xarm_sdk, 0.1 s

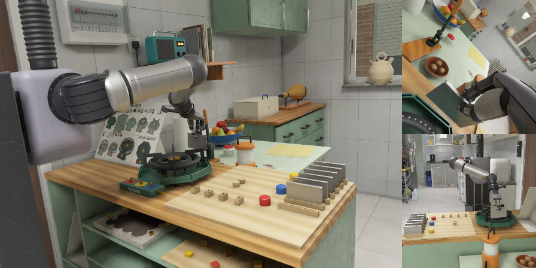R 621 32 137, 8 7 -99, 100 -2 8, 0, tips 12 33 104, 20 44 105, 6 44 105, -8 36 47. Base. Camera -287 -789 390, 74 65 -20, 65 -76 -8
arm.set_servo_cartesian([620.8, 32.5, 136.7, 175.4, -4.1, 89.2])
arm.set_gripper_position(0)
arm.move_thumb(12.5, 33.4, 103.8)
arm.move_index(19.5, 43.6, 105.3)
arm.move_middle(6.4, 44.0, 104.7)
arm.move_ring(-8.2, 35.8, 46.6)
base.move(0.0, 0.0, 0.0)

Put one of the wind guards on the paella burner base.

arm.set_servo_cartesian([626.9, 45.9, 110.7, 174.9, -4.2, 89.3])
arm.move_thumb(14.9, 50.3, 96.3)
arm.move_index(17.8, 34.9, 101.5)
arm.move_middle(4.1, 35.7, 101.0)
arm.move_ring(-8.2, 35.3, 46.9)
base.move(-0.1, 0.1, 0.0)
